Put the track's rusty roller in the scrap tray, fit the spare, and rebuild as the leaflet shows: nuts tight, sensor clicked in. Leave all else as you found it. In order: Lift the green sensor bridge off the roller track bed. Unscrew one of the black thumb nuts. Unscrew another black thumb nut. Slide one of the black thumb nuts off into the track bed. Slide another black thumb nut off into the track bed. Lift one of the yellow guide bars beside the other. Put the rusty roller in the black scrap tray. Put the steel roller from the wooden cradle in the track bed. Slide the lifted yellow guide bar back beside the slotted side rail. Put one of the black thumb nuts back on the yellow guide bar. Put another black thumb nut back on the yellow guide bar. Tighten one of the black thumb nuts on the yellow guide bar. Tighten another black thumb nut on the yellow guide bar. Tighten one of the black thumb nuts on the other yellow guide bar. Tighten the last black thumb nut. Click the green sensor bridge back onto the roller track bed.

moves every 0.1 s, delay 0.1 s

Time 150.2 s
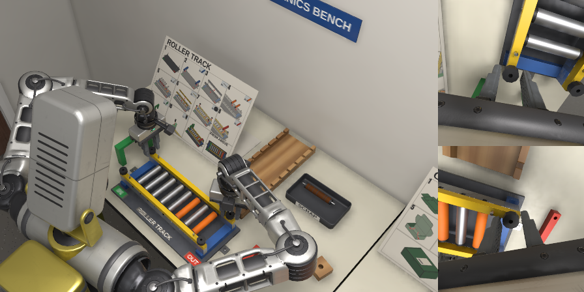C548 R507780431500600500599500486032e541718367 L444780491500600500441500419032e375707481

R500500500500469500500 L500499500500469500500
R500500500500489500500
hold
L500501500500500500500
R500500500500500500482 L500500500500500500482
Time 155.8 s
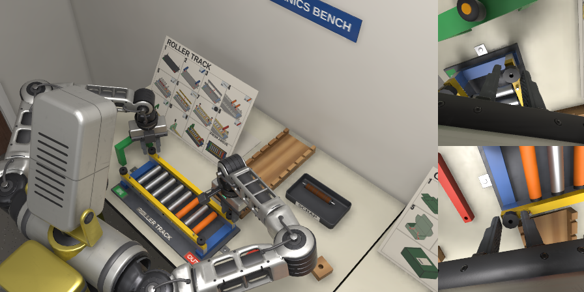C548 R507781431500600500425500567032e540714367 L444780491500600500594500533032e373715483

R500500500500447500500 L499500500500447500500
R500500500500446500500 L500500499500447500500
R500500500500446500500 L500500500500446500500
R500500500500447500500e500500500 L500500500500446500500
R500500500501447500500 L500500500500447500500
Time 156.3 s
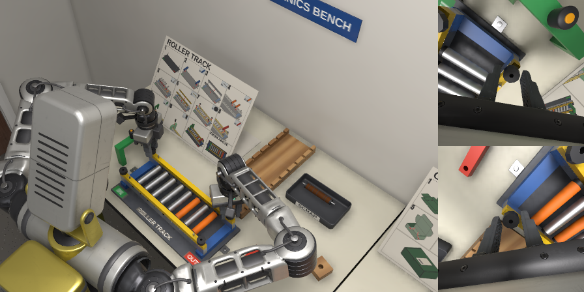C548 R507781431500600500404500472032e540716368 L444780491500600500522500598032e373714483

R500500500501446500500 L500500500500447500500
R500500500500446500500 L500500500500447500500e501494499
R500500500500447500500 L500500500500447500500
R500500500500447500500 L500500500500446500500
R500500499500447500500 L500500500500446500500
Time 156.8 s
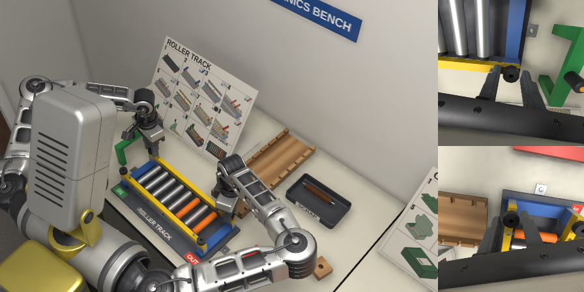C548 R507781431500600500482500402032e541718367 L444780491500600500422500563032e374711483

R500500500500447500500e500499500 L500500500500447500500e501493498
R500500500500446500500 L500500500500447500500
R500499500500446500500 L500500500500446500500
R500500500500447500500 L500500500500446500500
R500500500500447499500 L500500500500447500500
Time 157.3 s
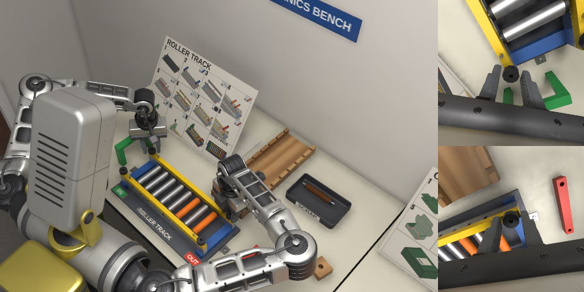C548 R507780431500600500574501432032e541719367 L444781491500600500405500467032e375708482

R500500500500446499500e500498500 L500500500500447500500
R500500500500446500500 L500500500500447500500e502492498
R500500500500450500500 L500500500500450500500
R500500500500469500500 L500499500500469500500
L500500500500489500500
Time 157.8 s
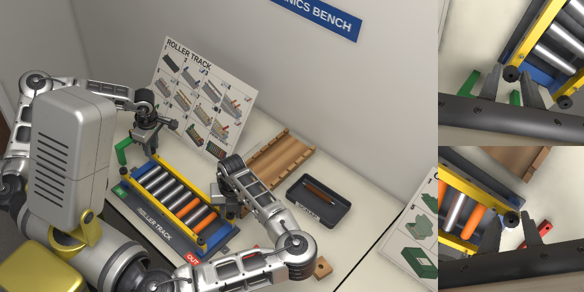C548 R507780431500600500599500515032e541719367 L444780491500600500465500406032e376706481

hold
hold
R500500500500500500482 L500500500500500500482
hold
hold
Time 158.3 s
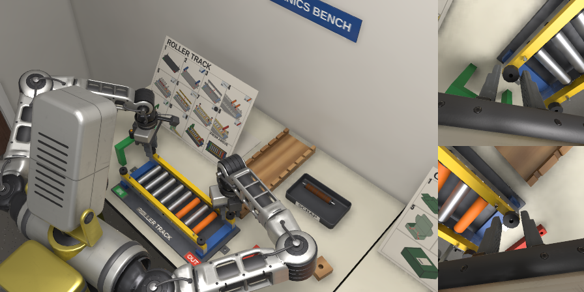C548 R507780431500600500597500524026e541719367 L444780491500600500475500403030e376705481

R500500500
R500500500500504500500 L500500500500504500500
R500500500500522500500 L500500500500523500500
R500500500500542500500 L500500500500542500500
R500500500500551500500 L500500499500551500500
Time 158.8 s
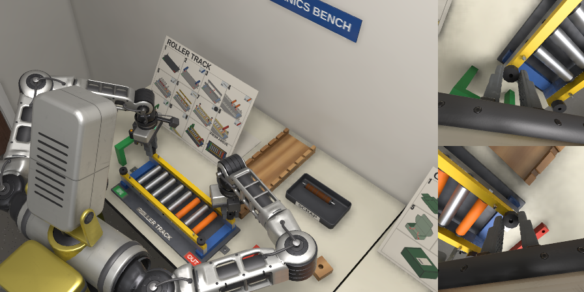C548 R507780431500600500600500501024e541719367 L444780492500600500453500412025e375707482

R500500500500553500500e499496501 L500500499500553500500
R500500500500553500500 L500500499500553500500e499504501
R500500500500553500500 L500500499500553500500
R500500500500553500500 L500500499500553500500
R500500500500553500500 L500500499500553500500
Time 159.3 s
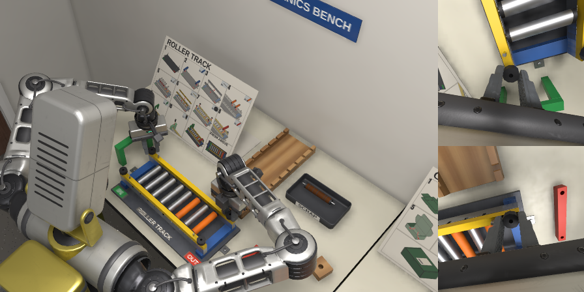C548 R507780431500600500556500417024e541718367 L444780492500600500400500491025e374710482

R500500500500553500500 L500500499500553500500e499501500
R500500500500553500500 L500500499500553500500
R500500500500553500500e499495501 L500500499500554500500
R500500500500553500500 L500500499500554500500
R500500500500553500500 L500500500500553500500
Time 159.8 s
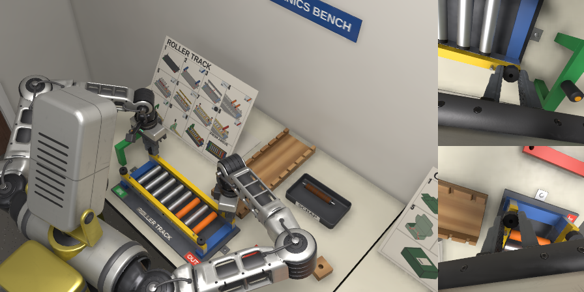C548 R507780431500600500460500408024e540716367 L444781492500600500439500579025e374712483

R500500500500554500500 L500500500500553500500
R500500500500554500500e500496499 L500500500501553500500
R500500500500553500500 L500500500501553500500
R500500500500553500500 L500500500501553500500
R500500500500553500500 L500500500501553500500e500500500
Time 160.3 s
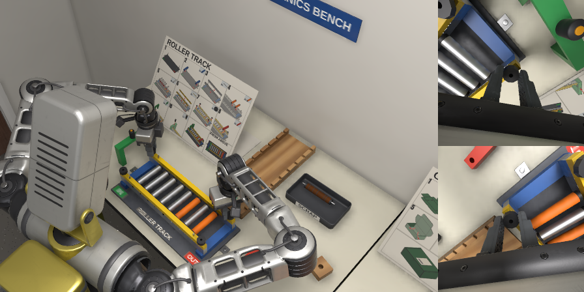C548 R507780431500600500403500475024e540715368 L444781491500600500524500597025e373714483

R500500500500553500500 L500499500501553500500
R500500500500553500500e499495500 L500499500501553500500
R500500500500554500500 L500499500500553500500
R500500500500554500500 L500499500500554500500
R500499500500554500500 L500499500500554500500
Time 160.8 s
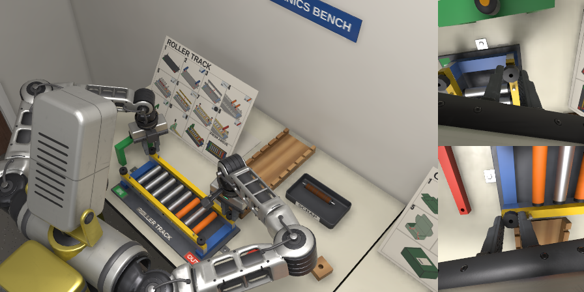C548 R507780431500600500433500574024e540714367 L444781491500600500597500523025e373716483

R500499500500555500500 L500499500500554500500e499500500
R500500500500556500500 L500500500500554500500
R500500500500551500500e499494500 L500500499500553500500
R500500500500531500500 L500500499500554500500
R500500500500512500500 L500500500500551500500
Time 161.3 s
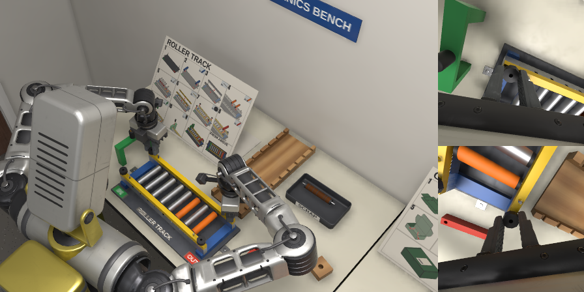C548 R507780431500600500519500598024e540712367 L444781491500600500572500431023e373717484

R500500500500505500500 L500500500500533500500
hold
L500500500500504500500
hold
hold
